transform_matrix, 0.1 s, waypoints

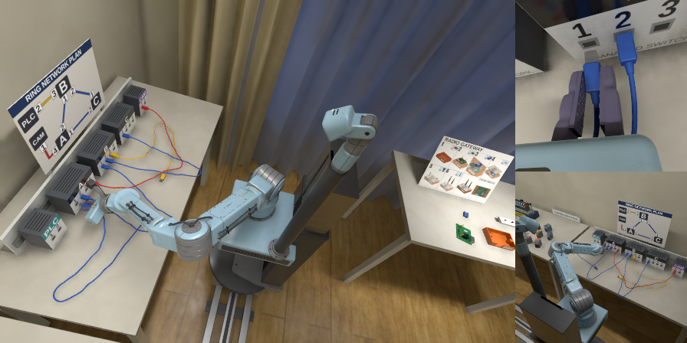R 690 206 66, 85 -2 -53, -3 -100 -1, 15. Base. Camera 195 689 1105, -8 -63 -77, -96 -15 22
matrix: 0.528 -0.028 0.849 0.690 -0.021 -1.000 -0.020 0.206 0.849 -0.007 -0.528 0.066; gripper: 0.015
base: 0.000 0.000 0.000

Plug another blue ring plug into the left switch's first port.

matrix: 0.528 -0.037 0.848 0.698 -0.028 -0.999 -0.026 0.205 0.848 -0.010 -0.529 0.066; gripper: 0.000
